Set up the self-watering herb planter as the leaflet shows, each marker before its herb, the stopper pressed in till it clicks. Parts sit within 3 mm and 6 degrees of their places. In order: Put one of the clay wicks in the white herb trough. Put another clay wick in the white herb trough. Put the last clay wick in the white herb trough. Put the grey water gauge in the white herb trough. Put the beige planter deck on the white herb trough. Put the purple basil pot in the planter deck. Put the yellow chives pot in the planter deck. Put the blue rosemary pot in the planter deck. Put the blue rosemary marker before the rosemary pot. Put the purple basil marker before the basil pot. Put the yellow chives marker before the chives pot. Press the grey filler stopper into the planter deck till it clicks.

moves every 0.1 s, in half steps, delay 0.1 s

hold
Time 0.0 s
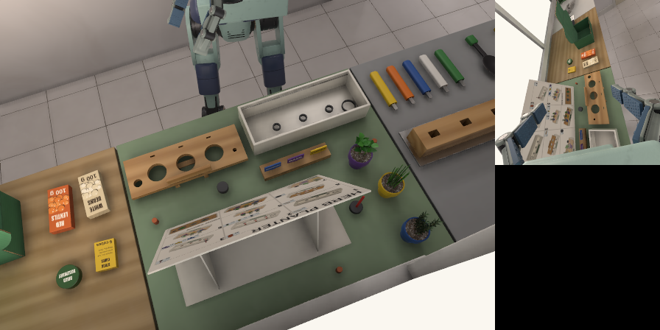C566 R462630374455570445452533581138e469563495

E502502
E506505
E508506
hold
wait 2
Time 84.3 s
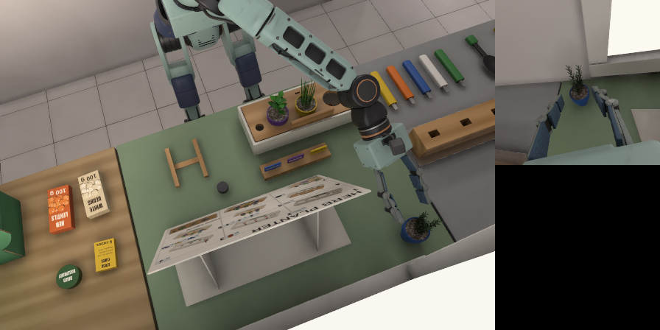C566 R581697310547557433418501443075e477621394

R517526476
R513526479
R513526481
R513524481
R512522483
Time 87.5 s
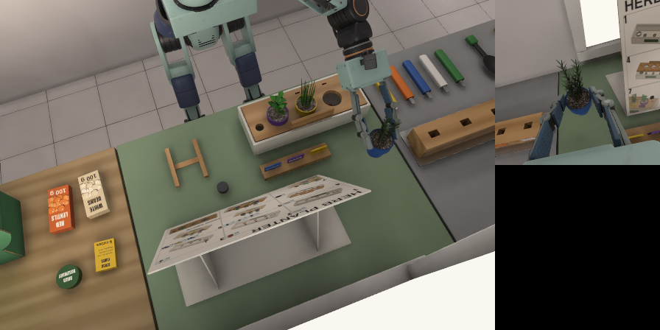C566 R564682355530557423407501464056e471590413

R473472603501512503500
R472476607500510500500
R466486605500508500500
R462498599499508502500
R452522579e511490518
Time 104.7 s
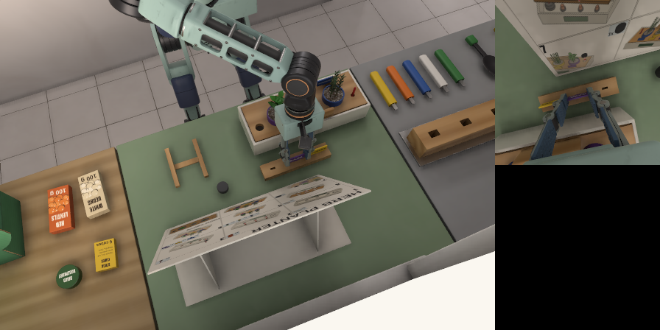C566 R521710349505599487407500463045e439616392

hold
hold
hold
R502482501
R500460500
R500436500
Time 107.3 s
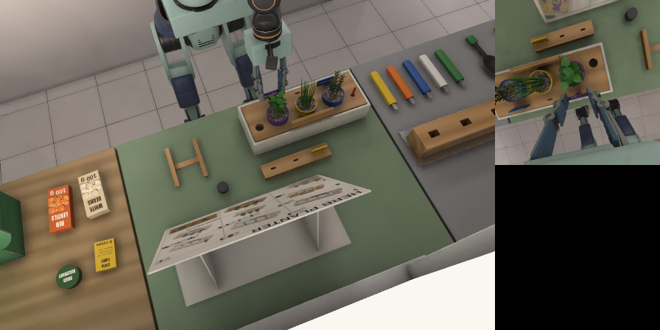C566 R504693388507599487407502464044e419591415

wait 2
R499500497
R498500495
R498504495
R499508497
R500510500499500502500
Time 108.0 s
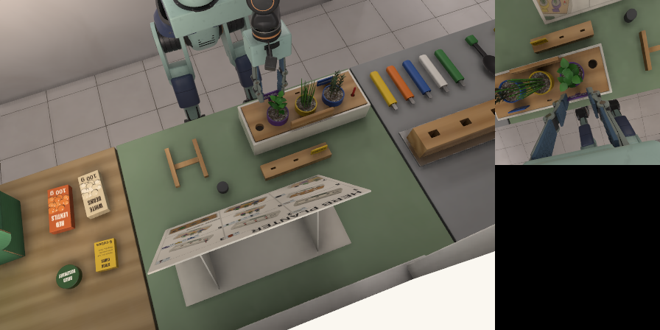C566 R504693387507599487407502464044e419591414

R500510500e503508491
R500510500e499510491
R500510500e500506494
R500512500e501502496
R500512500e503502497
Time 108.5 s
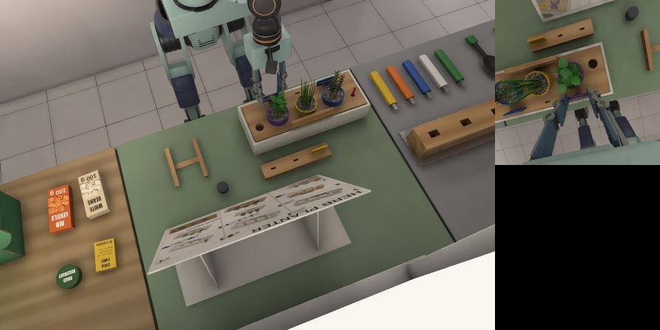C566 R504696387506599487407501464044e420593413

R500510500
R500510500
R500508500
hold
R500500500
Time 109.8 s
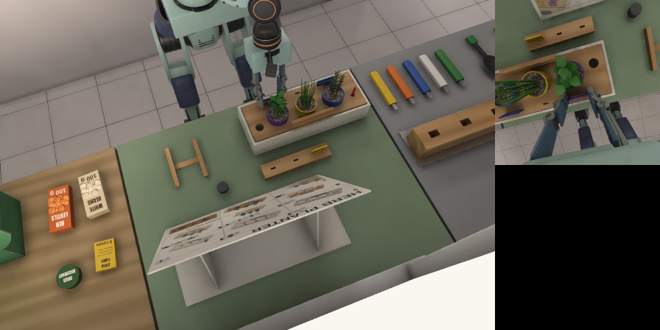C566 R504698387506599487407501464048e421593412

hold
R502496501
R500478500
R499456502
R499436504
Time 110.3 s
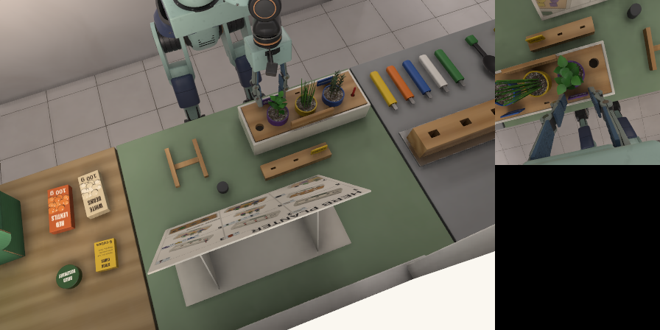C566 R504693388506599487407501464052e420592414

R501420503e485482526
R506406502502500501500
R515402499
R535406491
R554418478
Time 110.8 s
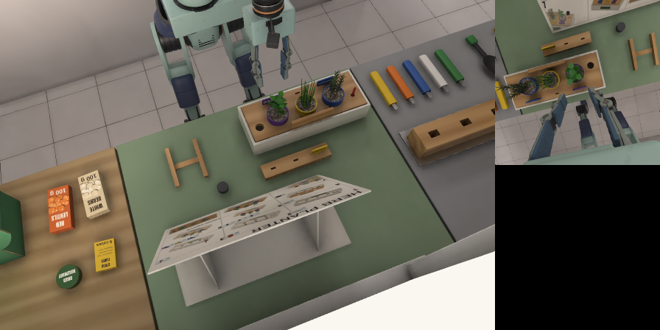C566 R506671388506599487407501464052e419586420

R573448460
R580480445e582516452
R577504429e581532443
R565524421e572540444
R551552425498498499500
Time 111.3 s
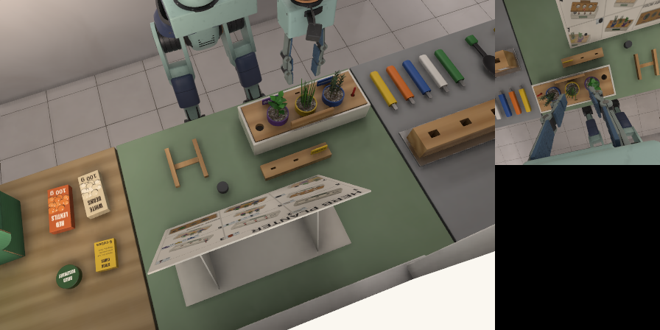C566 R525663375505599489407501464052e439591409

R537574435
R527590446
R520596454
R515596463
R512592470e515548469
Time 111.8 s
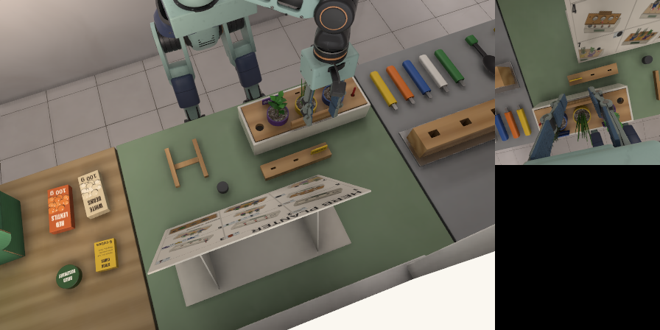C566 R534686359505599489407501463052e449604398

R506572481498500499500e510538478
R501550490e505524487
R501526498e500512494
hold
hold
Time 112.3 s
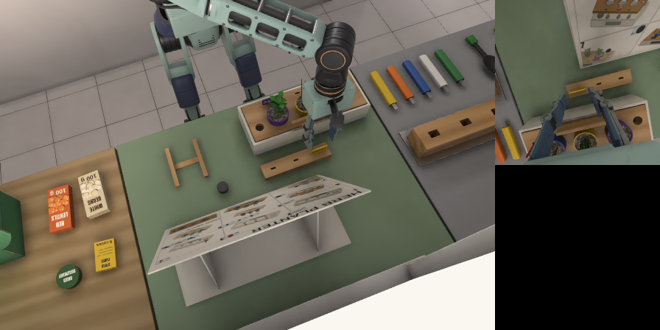C566 R535698356505599488407500463053e451610394

R500500500
R500506500
R503520499499498502500
R503534497497498501500
R503538497
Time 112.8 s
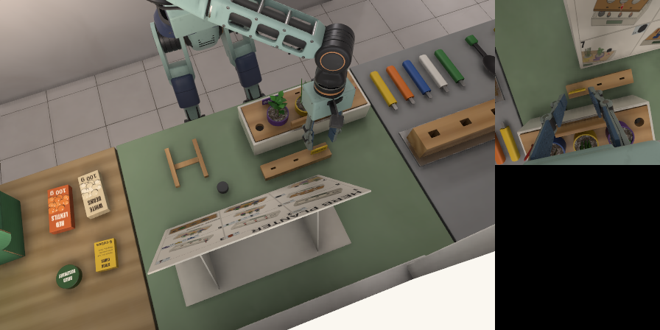C566 R536702356505599487407500462052e452612393

R499536497
R501532498
R501528498
R501516498
hold
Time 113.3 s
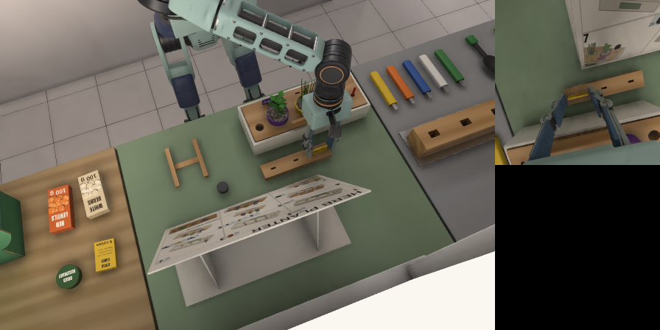C566 R536710355505599487407500463053e453615392

hold
R500500500500500500482
hold
hold
hold
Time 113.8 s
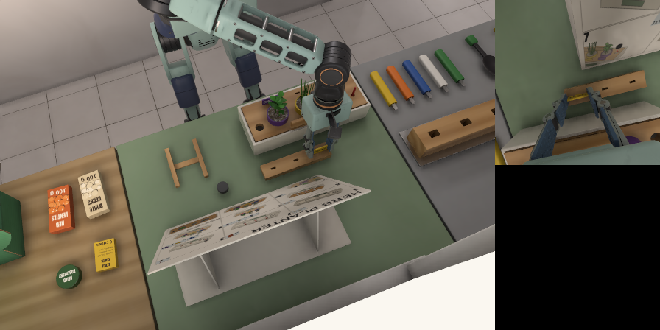C566 R536710355505599487407500462045e453615392

hold
hold
hold
hold
R500478500
R500456500
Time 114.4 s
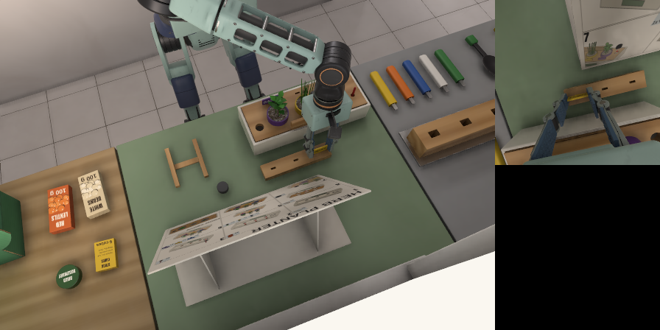C566 R536707355505599487407500463044e452614392

R499434502
R497426503
R492410506e485466518
R485402512
R478402520
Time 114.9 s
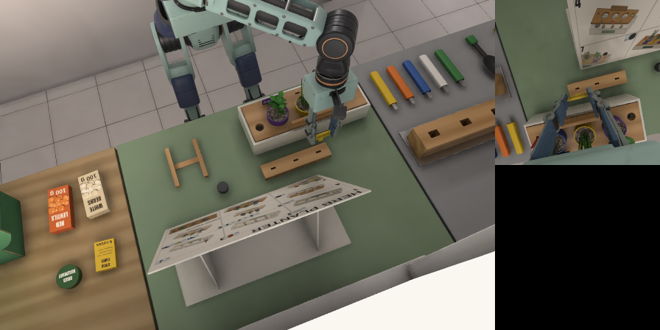C566 R534686357505599487407500462044e449605397

R471402528
R459410539502502501500
R449426550503502499500e447454543
R444440563e437456548
R441456575e434456556
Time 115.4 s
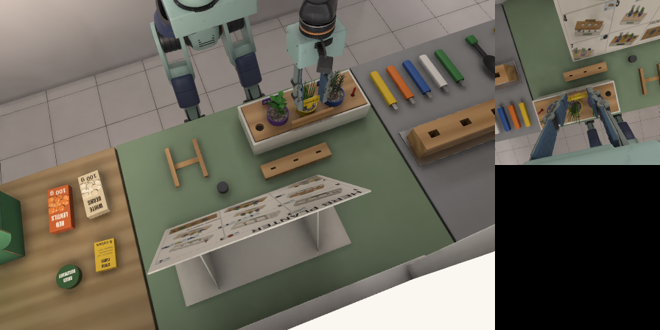C566 R523664369507599486407501463044e436591410

R449478586e443462555
R462498593e453470550
R483522593e472478537
R504546588502502501500e495486520
R522572565
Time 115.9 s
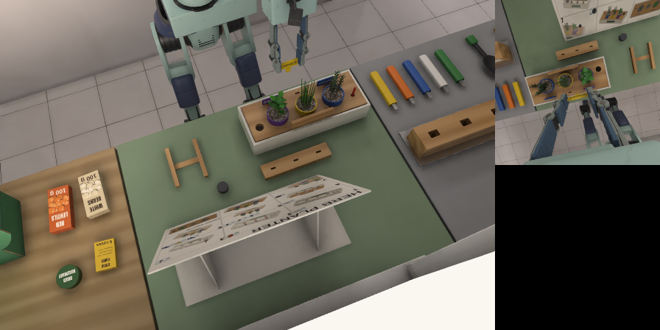C566 R515666392506599486407500464044e426583422

R534586537
R535592508
R529586491
R515568486
R508550490
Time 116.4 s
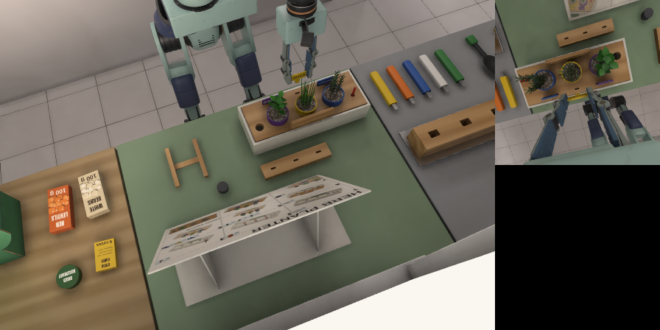C566 R523689395505599487407500464044e437586414

R501526496499500497500
R501508498
hold
hold
hold
R500504500500498500500
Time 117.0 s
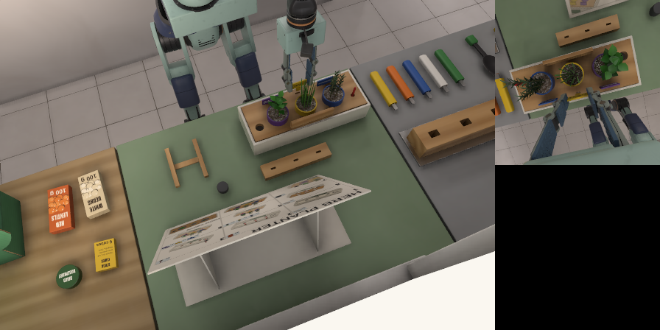C566 R523692395506599487407501464044e438587412

R500510500499498502500
R500512500
R500510500
R500510500
R500510500
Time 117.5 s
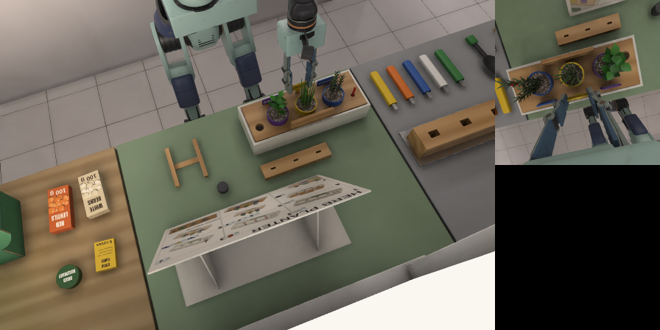C566 R523694395506599487407500463044e439588411

R500510500
R500512500
R500512500
R500510500
R500510500e501510492
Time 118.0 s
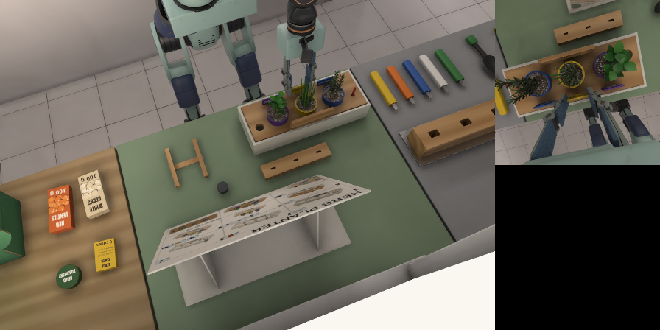C566 R523697395506599487407500463044e440589410

R502510501
R502510501
hold
R500500500
hold
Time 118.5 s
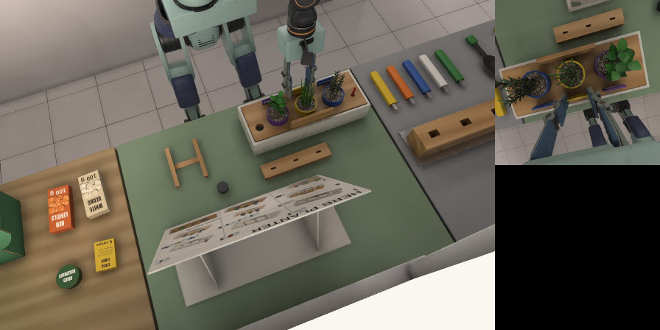C566 R523698395505599487407500463044e440590410

hold
hold
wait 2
R500500500500500500510
R500500500500500500508
hold
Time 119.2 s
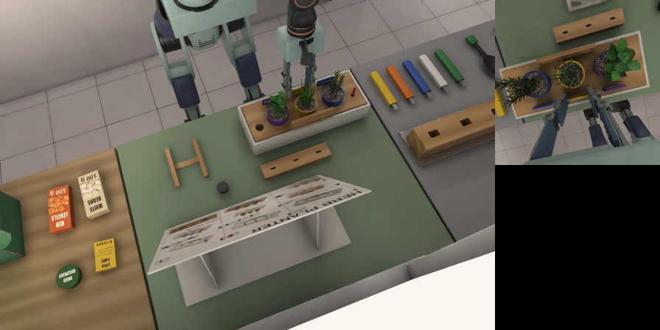C566 R523698395506599487407500463051e440590410

hold
R500488500
R499468502
R499448510497496497500
R498434525492490493500
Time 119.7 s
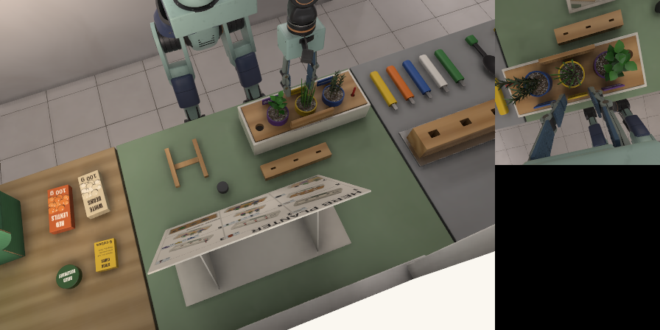C566 R523692396507599486407501462053e438587413

R502428539487484489500e458462553
R512430544484482486500e458468553
R520440541484482486500e465476545
R518452534489486490500
R511468523494492494500
